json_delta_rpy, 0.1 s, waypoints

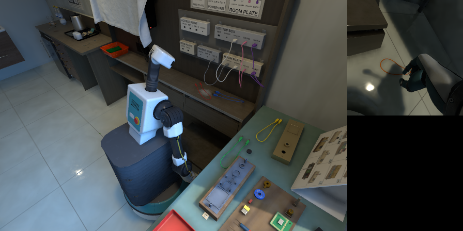R 216 -359 144, -8 14 -99, 61 -77 -16, 5, tips 15 33 124, 16 61 124, 6 43 74, -10 40 66, -21 39 59. Base. Camera -315 -775 1643, 43 59 -68, 77 -64 -7

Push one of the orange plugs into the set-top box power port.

{"arm": {"position": {"x": 7.7, "y": 0.2, "z": -11.1}, "rotation": {"roll": -0.4, "pitch": 1.6, "yaw": -0.2}, "grip": 0.10, "thumb": {"thumb_x": -0.1, "thumb_y": -4.2, "thumb_z": 1.0}, "index": {"index_x": -1.0, "index_y": 2.7, "index_z": 0.9}, "middle": {"middle_x": 0.0, "middle_y": 0.0, "middle_z": 0.8}, "ring": {"ring_x": 0.0, "ring_y": 0.0, "ring_z": 0.8}, "little": {"little_x": 0.0, "little_y": 0.0, "little_z": 1.0}}, "base": {"forward": 0.0, "left": -0.5, "turn_left": 0.0}}
